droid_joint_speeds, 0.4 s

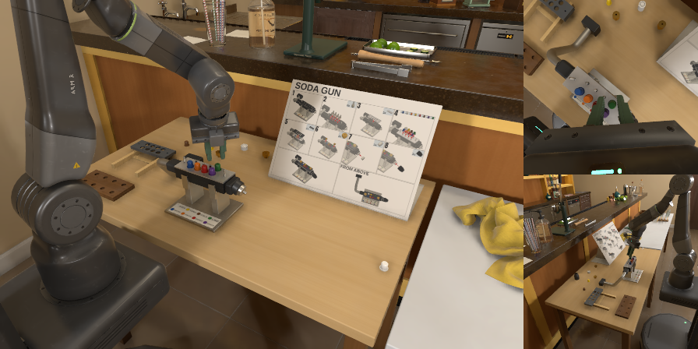R joints 10 20 107 24 44 -71, 438 -67 942, 24 24 -94, 70 -71 0, 22. Torso joints 429. Base. Camera -220 -609 1416, 72 44 -54, 51 -86 -2

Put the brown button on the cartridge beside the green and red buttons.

[-0.54, 0.14, -0.22, -0.31, 0.00, 0.74, 0.80, 0.000, 0.000, 0.000, 0.000]
